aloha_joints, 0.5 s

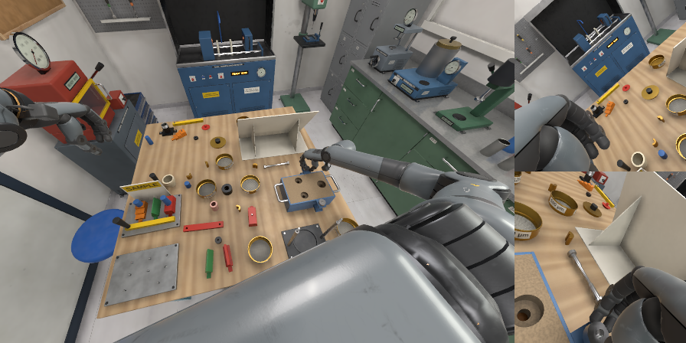R joints 4 69 -32 89 78 -27 -15, 507 -457 960, 0 1 -100, 94 34 0, 21, tips 13 26 123, 25 63 125, 6 64 123, -13 40 62. L joints 38 74 -21 129 67 -80 41, 548 215 1345, 1 0 -100, -97 26 -1, 26, tips 16 -25 124, 25 -68 124, 6 -68 125, -13 -40 67. Torso joints 901. Base. Head -22 54. Camera 120 -29 1646, 54 -22 -81, -38 -92 0
[0.663, 1.293, -0.371, 2.249, 1.173, -1.390, 0.722, 0.27, 0.016, -0.025, 0.124, 0.025, -0.068, 0.124, 0.006, -0.068, 0.125, -0.013, -0.040, 0.067, 0.061, 1.209, -0.560, 1.560, 1.358, -0.470, -0.271, 0.22, 0.013, 0.026, 0.123, 0.025, 0.063, 0.125, 0.006, 0.064, 0.123, -0.013, 0.040, 0.062, 0.901, 0.000, 0.000, 0.000, -0.390, 0.944]

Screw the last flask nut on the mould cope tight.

[0.663, 1.291, -0.374, 2.248, 1.169, -1.389, 0.723, 0.28, 0.017, -0.025, 0.124, 0.025, -0.068, 0.124, 0.006, -0.068, 0.125, -0.013, -0.040, 0.067, -0.124, 0.797, -0.257, 1.627, 0.299, -0.786, 0.801, 0.05, 0.018, 0.034, 0.121, 0.025, 0.059, 0.123, 0.006, 0.062, 0.123, -0.013, 0.041, 0.057, 0.902, 0.000, 0.000, 0.001, -0.390, 0.944]
